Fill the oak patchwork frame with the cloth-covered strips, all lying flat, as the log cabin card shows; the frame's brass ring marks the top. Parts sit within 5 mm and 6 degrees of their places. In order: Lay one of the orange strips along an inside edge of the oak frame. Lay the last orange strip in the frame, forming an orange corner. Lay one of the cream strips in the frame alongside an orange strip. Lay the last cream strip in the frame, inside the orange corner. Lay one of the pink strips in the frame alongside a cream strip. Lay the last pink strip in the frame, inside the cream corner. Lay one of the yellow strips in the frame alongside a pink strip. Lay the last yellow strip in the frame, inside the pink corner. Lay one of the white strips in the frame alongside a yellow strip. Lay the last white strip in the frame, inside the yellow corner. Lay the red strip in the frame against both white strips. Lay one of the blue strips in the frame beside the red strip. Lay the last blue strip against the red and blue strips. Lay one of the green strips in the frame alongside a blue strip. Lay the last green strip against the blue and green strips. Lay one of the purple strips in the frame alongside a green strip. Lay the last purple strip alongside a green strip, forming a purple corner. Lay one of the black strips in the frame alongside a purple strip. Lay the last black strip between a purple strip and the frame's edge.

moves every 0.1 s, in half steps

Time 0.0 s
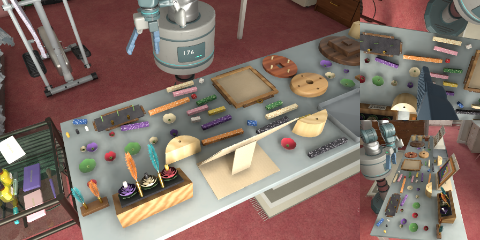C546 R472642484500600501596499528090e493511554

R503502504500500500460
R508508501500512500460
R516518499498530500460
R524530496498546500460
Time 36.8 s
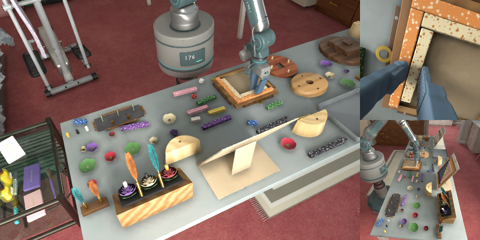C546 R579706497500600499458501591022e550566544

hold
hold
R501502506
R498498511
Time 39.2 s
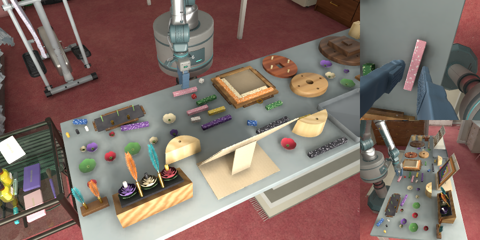C546 R496699504501600500469501595027e503549548

hold
hold
hold
hold
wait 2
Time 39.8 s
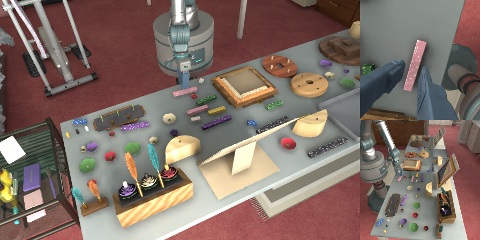C546 R496699503500600500469500595027e503549548

R505520503
R505538503
R503544504
R502538502
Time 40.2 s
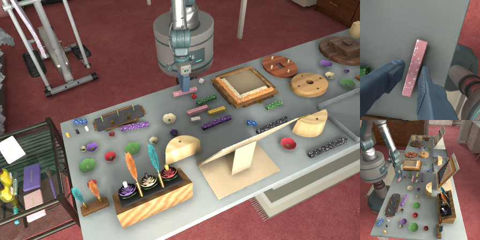C546 R497704504500600500469500595027e503553543

R503532504
R503526504500500500485
R502514502
hold
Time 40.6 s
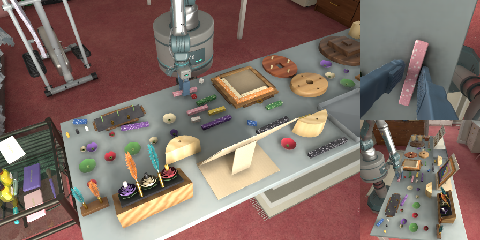C546 R497710504501600500469500595026e502556539

hold
hold
hold
R505498503
R513474504500506502500
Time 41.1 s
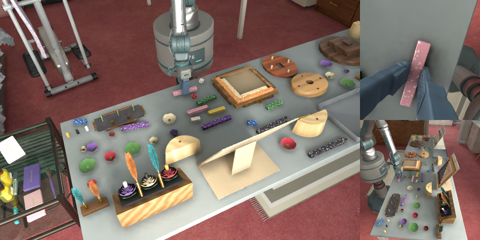C546 R497709504501600500469500595018e502556539

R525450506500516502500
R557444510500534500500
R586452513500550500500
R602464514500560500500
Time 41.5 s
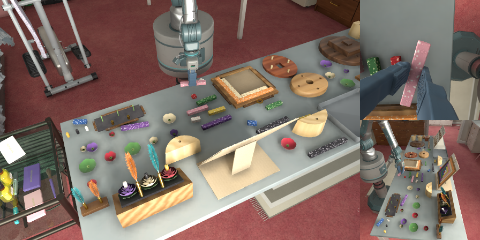C546 R510698506499600499496501600018e509549549

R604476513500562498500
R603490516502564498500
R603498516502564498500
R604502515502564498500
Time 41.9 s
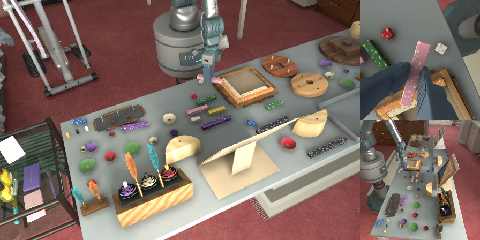C546 R530696509499600499541501591018e521548553

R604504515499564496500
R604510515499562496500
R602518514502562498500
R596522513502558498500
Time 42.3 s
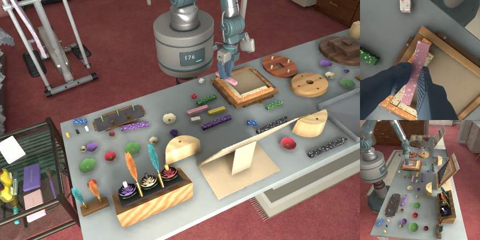C546 R551697511499600500577501564016e533550554

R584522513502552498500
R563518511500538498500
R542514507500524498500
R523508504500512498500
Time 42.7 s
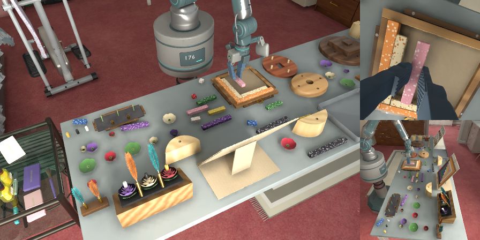C546 R562700513499600500590501543016e541554553

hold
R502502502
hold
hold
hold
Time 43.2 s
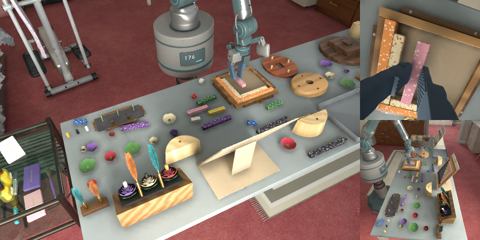C546 R563700513500600500591500542016e541554553

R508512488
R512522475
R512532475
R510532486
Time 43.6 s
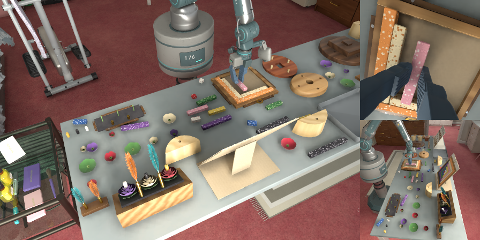C546 R564704509499600500591500542016e543558549

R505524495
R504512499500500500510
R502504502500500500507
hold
